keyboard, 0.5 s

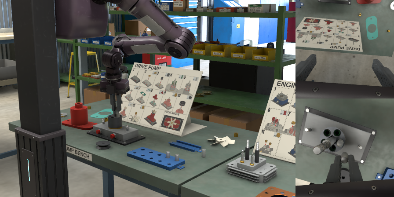R -133 437 1673, 4 99 13, 94 0 -33, 13. L -45 24 1961, 0 100 0, -74 0 68, 110. Base. Camera 574, 0 23 97, 100 1 0

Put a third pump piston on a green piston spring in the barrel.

R> a12 r3 w15 e4 x13 L> a1
